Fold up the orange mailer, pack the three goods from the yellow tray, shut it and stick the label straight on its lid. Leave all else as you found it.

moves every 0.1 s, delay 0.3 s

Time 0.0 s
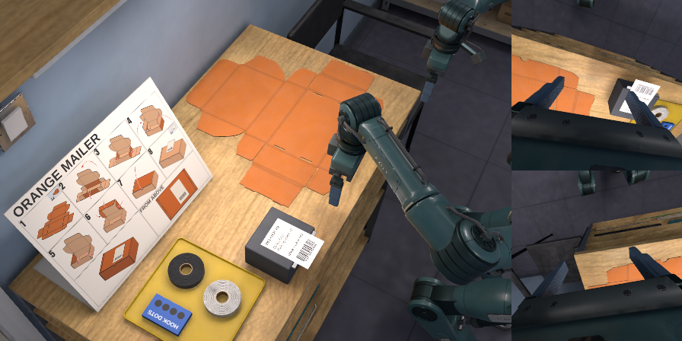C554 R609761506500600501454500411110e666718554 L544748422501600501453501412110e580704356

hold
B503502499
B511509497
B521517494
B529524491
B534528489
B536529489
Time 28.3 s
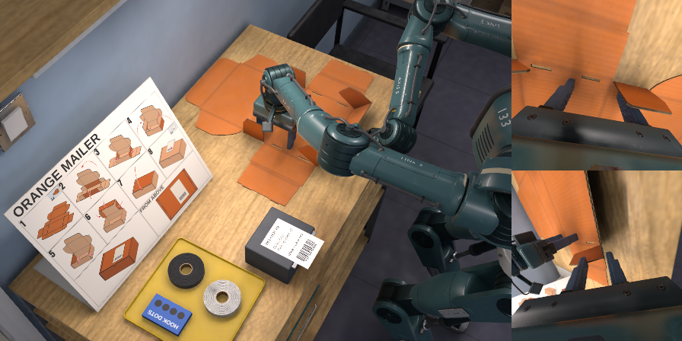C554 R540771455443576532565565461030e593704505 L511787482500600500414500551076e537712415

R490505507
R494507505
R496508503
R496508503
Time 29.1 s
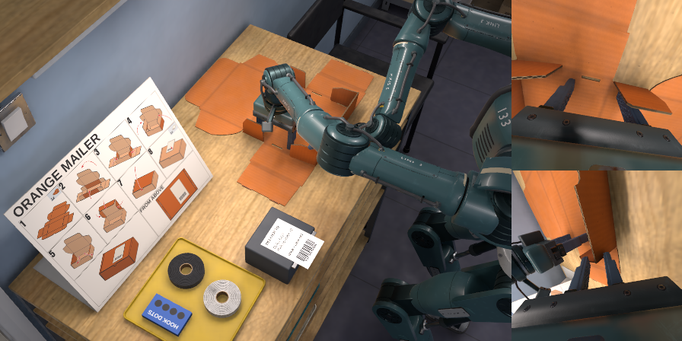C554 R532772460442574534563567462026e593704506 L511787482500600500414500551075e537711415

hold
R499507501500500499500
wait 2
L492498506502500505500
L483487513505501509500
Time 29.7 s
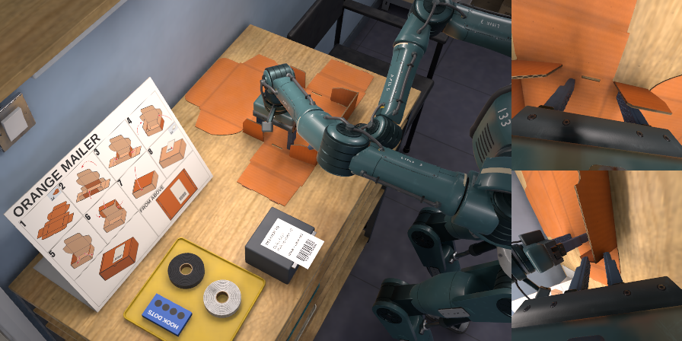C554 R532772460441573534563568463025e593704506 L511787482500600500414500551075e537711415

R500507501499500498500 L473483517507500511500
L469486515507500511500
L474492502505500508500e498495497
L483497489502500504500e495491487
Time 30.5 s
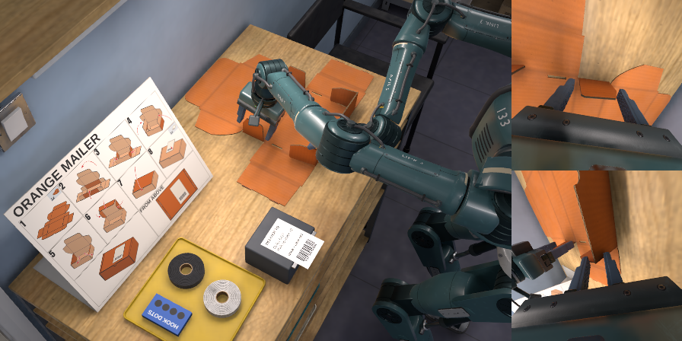C554 R532772460441574534563568462026e593704506 L497780486483598511416480551076e537708414

L505498497
L506495497
L508493496498500497500
L510491495497500496500
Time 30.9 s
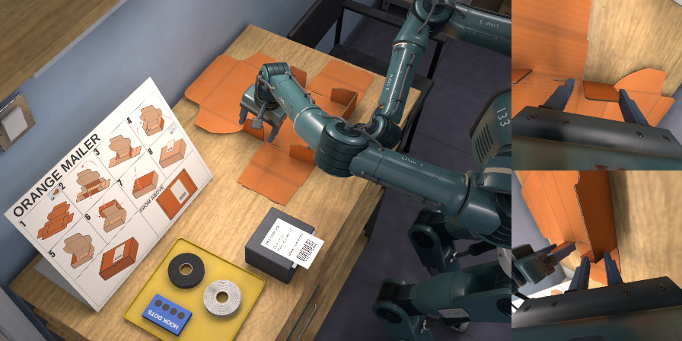C554 R532772460441574534563568462026e593704506 L498779484482598511417478551077e535705410

L512490494497500495500
L514492492496500493500
L516494490495500492500
L518496490495500492494
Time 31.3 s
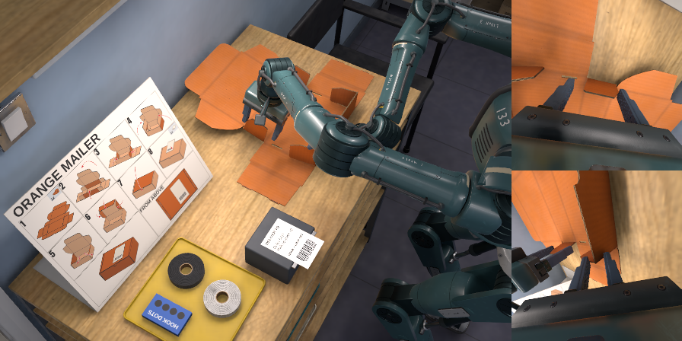C554 R532772460441574534563568462026e593704506 L500775482483598510416481551077e535703408

L519499489495500491500
L519502489494500490494
L519506489
L519510489496501495497e499497494
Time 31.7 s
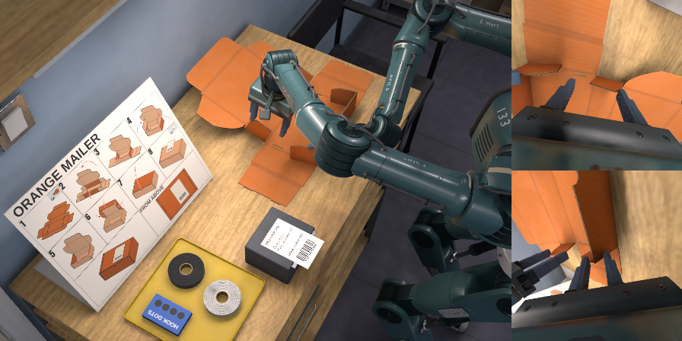C554 R532772460442574534563568462025e593704506 L505770479490599506415489551074e535700406

L518513489497501495500
L516516490
L514519491
L510521493498500497491
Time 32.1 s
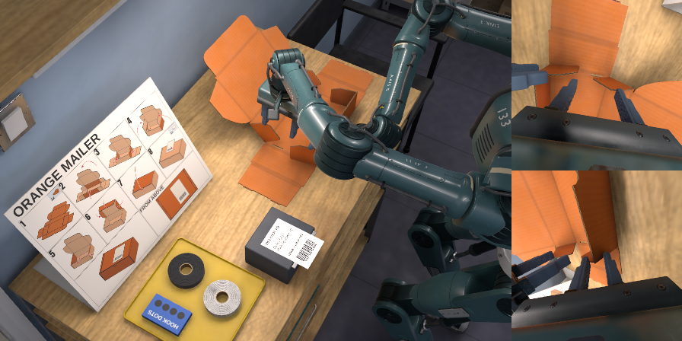C554 R532772460441574534563568462025e593704506 L512768475496600502415496552067e534697403

L506521496
L502520498
R499506501
R501505500499501498511
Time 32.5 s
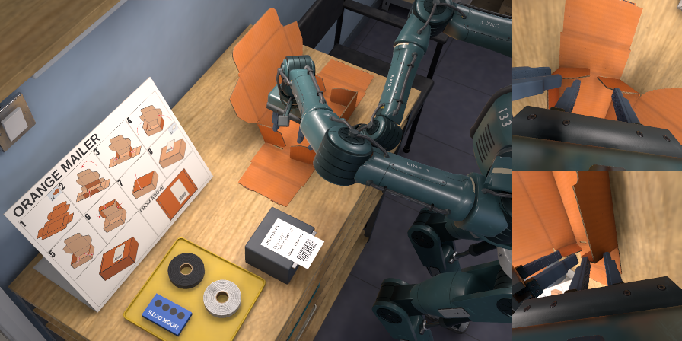C554 R532772460441573534563568462025e593704506 L518769472496600502415496552056e534696399

R510499496497504498500
R520491494495507497500 L498518499
R525486501493511497500e504490507
R527488510492514497500
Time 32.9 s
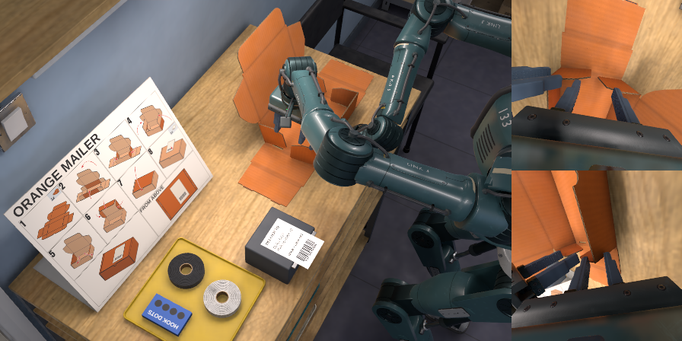C554 R533772459442574534563568462026e593704505 L519770472496600502414496551056e533696399

R525493520491516496500
R523497528491516496464
R521499531491516496500
R520500532491516496500
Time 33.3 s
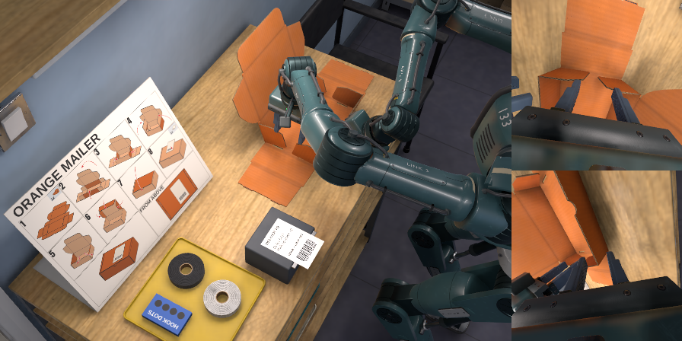C554 R546766461451580535557560443036e595701509 L518770472497600502414496552056e533696399

R518501534492516496500
R517501536492516497500e524501531
R516502536491516497500e528500532
R516501537491516496500
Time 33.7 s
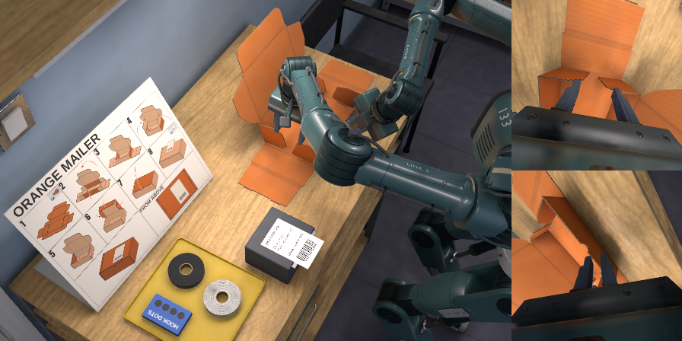C554 R555765472463586534545549425015e602702523 L518770472497600502414496552056e533696399

R515501537491516496500
R515502537491516496500
R515502536491515496500
R515502537491515496500
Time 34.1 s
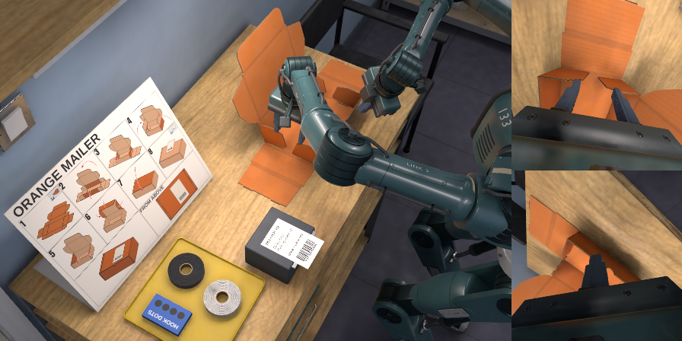C554 R564765490476593529524534409000e614703536 L518770472497600502414496552056e533696399

R513504539492516496500
R509507542492516497500e534504516
R504512546492515497500
R499516548492514496500
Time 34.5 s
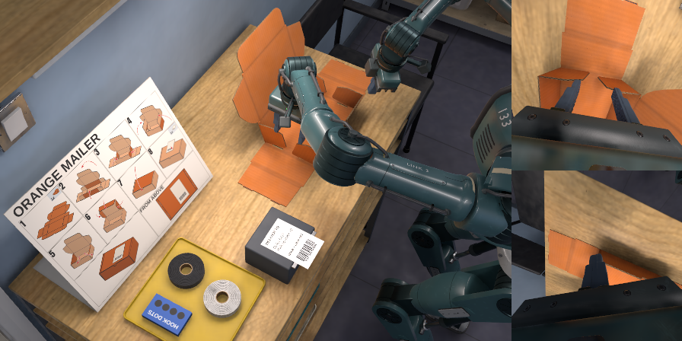C554 R571765506487597520503520402000e630706548 L518770472497600502414496552056e533696399

R494519548493512497500
R490521547494511498500
R489522548494511498500
R488522545495509498500
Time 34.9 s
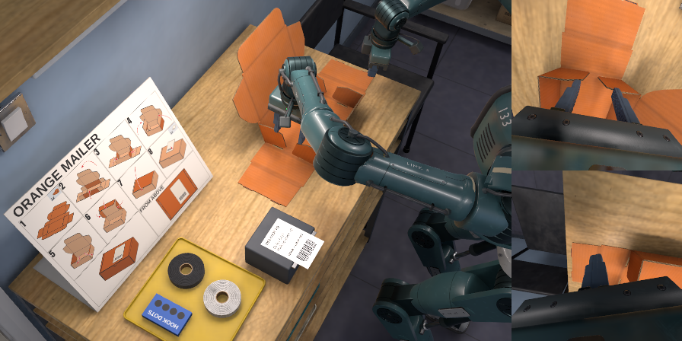C554 R573770527495599510481509402000e643709553 L518770472497600502414496552056e533696399

R490523537496507498500
R492524526497505498500
R494521513499503499500
R497517504e497503499
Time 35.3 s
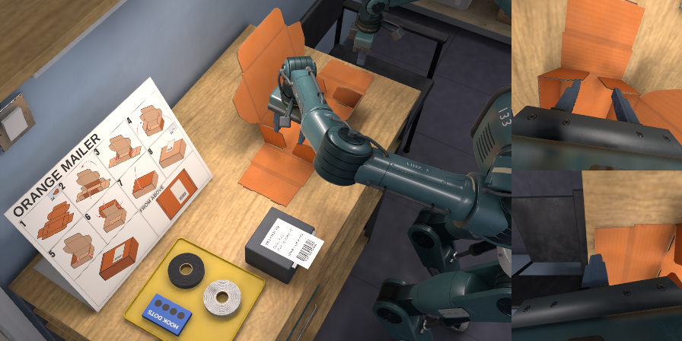C554 R569779547499600501467501406000e644715554 L518770472497600502414496552056e533696399

R498511501
hold
hold
R495503500
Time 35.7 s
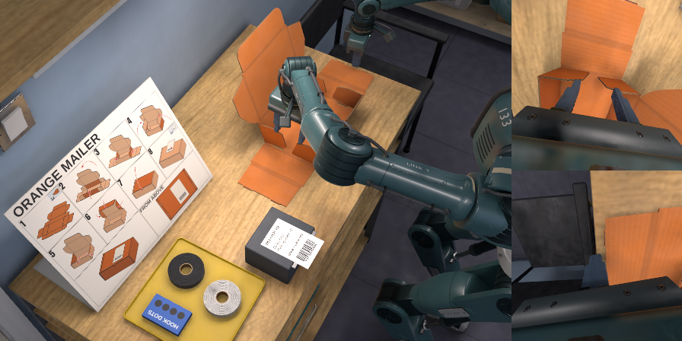C554 R568786551500600499463499407000e642718553 L518770472497600502414496552056e533696399

R493502499
R492502497
R493502495500500501500
R495499496500500508500
R495495496499500515500
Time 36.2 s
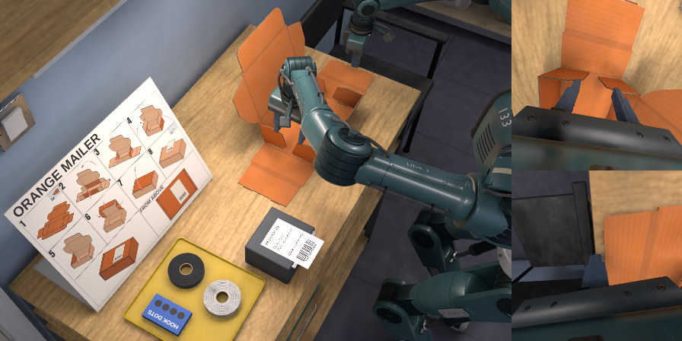C554 R567786551500600500463500407000e641718552 L518770472497600502415496552056e533696399

R495491495497504517500
R494489494494509516500
R494489492490511512500
R493490490487510509500
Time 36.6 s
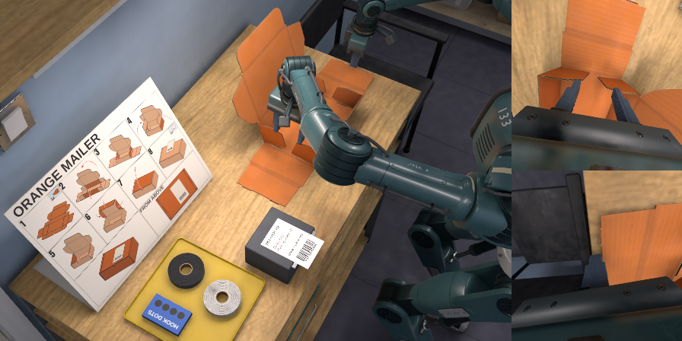C554 R566785550489599500463496407000e646718554 L518770472497600502414496552056e533696399

R491493488485508509500
R491495488483505509500
R491494487482502509500
R490491486482500510500
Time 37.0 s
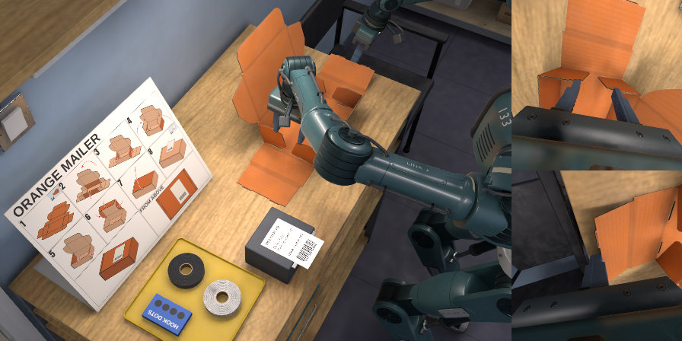C554 R565780549471596493453480414000e656719556 L518770472497600502414496552056e533696399

R489485486483499510500
R489479485484499510500e506502500
R487477483486498510500e503501500
R487479483489497508500
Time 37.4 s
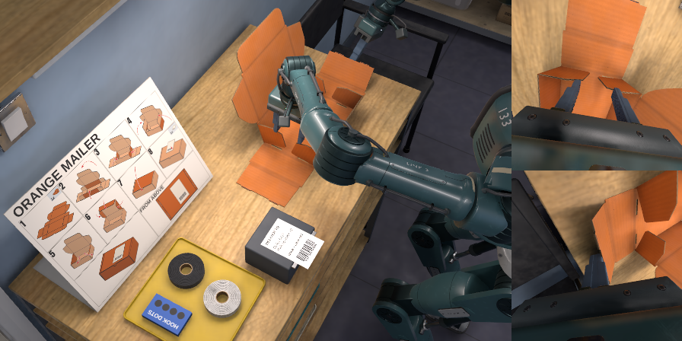C554 R563776544457585471453451427000e661722556 L518770472497600502415496552056e533696399

R491488489494498505500
hold
hold
hold
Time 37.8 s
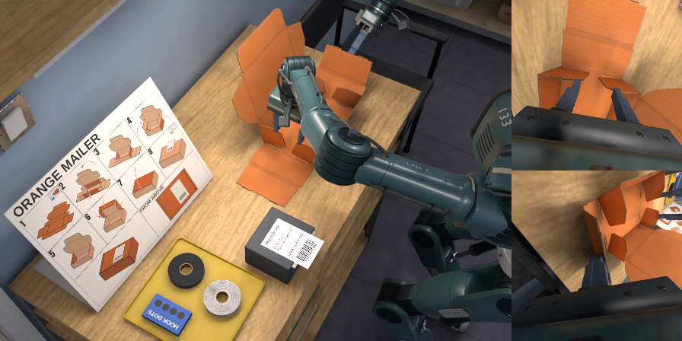C554 R559765537447570453463431438000e663723556 L518770472497600502415496552056e533696399

L500518498498500496492
hold
L500519498
hold
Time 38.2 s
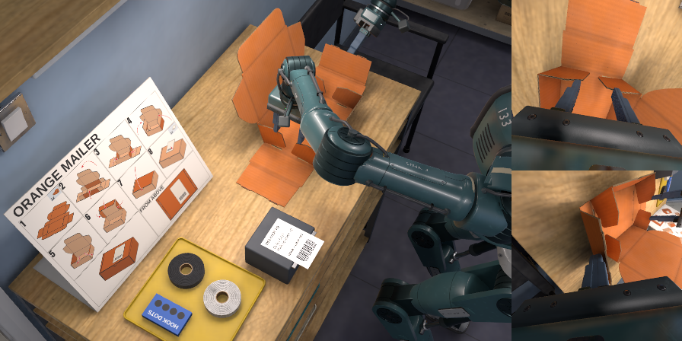C554 R558764536446569452465429439000e663723556 L518770472497600502415496552056e533696399

hold
hold
L500516498498500498493
hold
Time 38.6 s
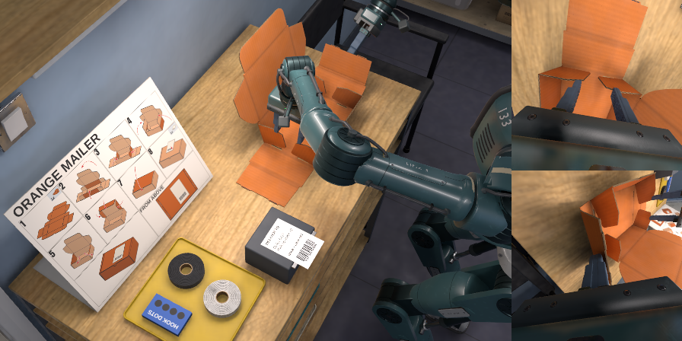C554 R558764536446569452465429439000e663723556 L518770472498600502415497552048e533697400

hold
hold
L500514499499500498493
hold
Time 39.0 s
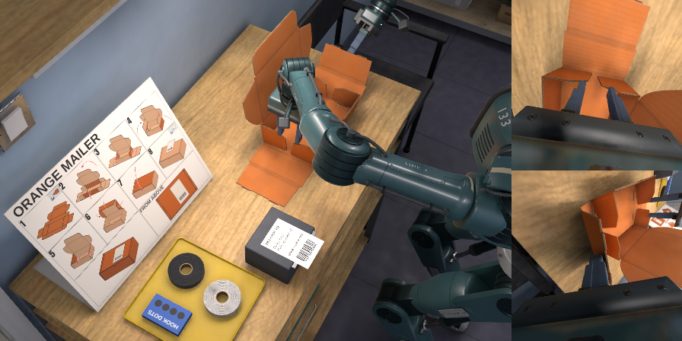C554 R558765537446569452465429439000e663723556 L519771472498600501415498552038e533697400

hold
hold
L500512499500500498493
L500512498
hold
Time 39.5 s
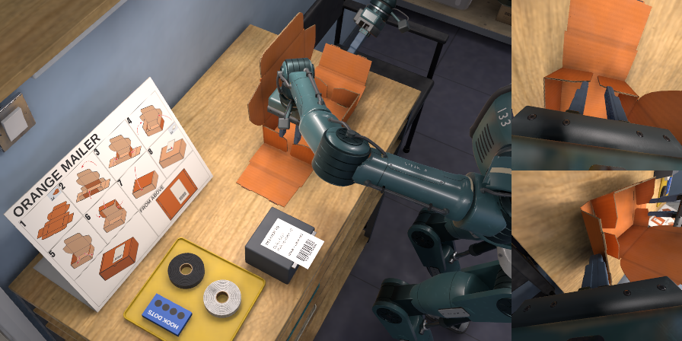C554 R558765536446569452465429439000e663723556 L519772472499600500415499552030e533697400

hold
hold
hold
R492496498500501500514
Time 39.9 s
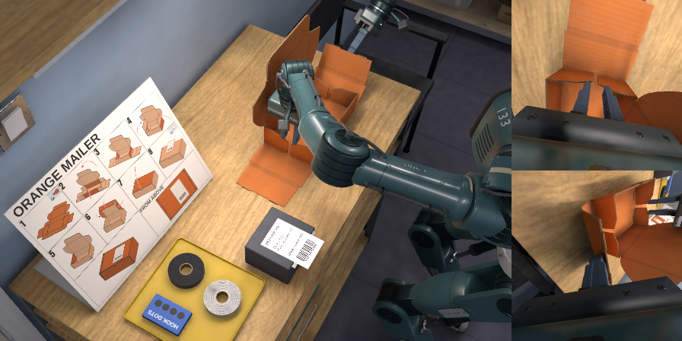C554 R558765537446569452465429439000e663723556 L519772472499600501415499552022e533698399

R486492495501502501529
R483492491502505504500
R484495488503507506533
R485498485504508507500
R485502484505509507530
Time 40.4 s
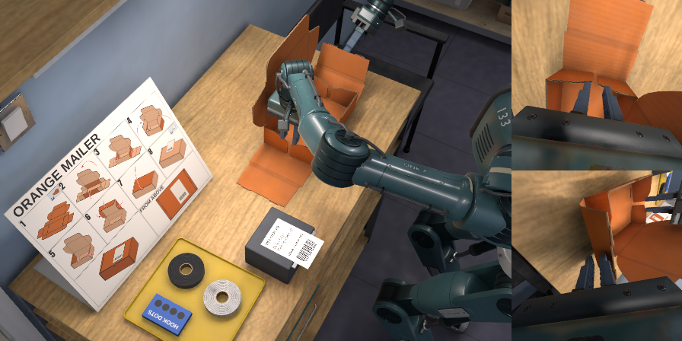C554 R554762535444568454464429439015e661722556 L519772471500600501414499552022e533698399

R485507484504509507500
R485509485504508507526
R486512487504508506500e493498500
R488512488504508506500
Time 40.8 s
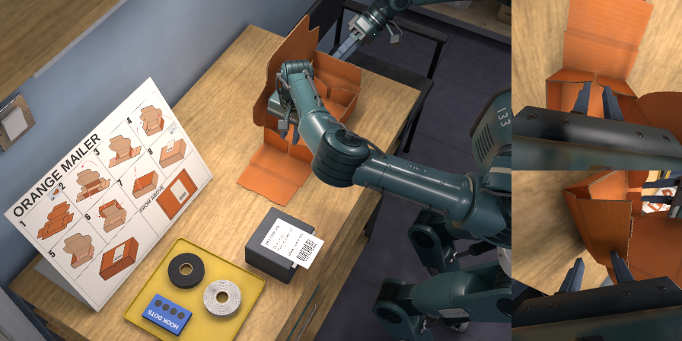C554 R548761528431564466464429439051e661722556 L519772471499600501414499552022e533698399

R489510488503505504500
R490509487502502501494
R491507488505501498500
R493507490509500495500
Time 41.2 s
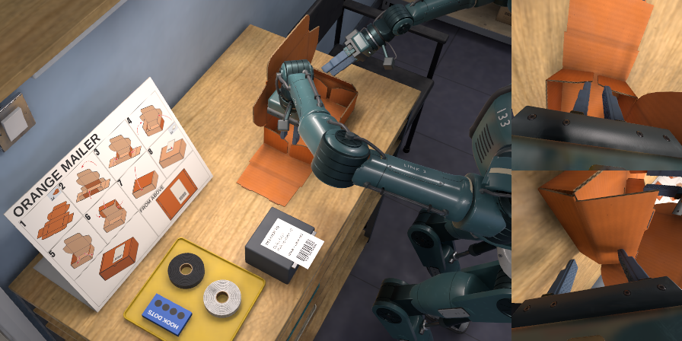C554 R543766522422558477465429439073e658722556 L519772471499600501414499552022e533698399

R495509493511500493500
R496513496512500492500
R498514499510500493500
R499513501508500495491
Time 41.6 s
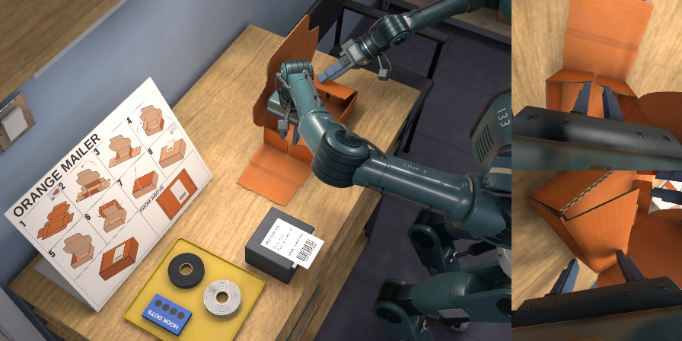C554 R540768517424563484462436433067e652724555 L519772471499600501414499552022e533698399

R500512502510500494500
R500512502512500492482
R500511502513500491500
R501511503514500491490 L500509499499500499500
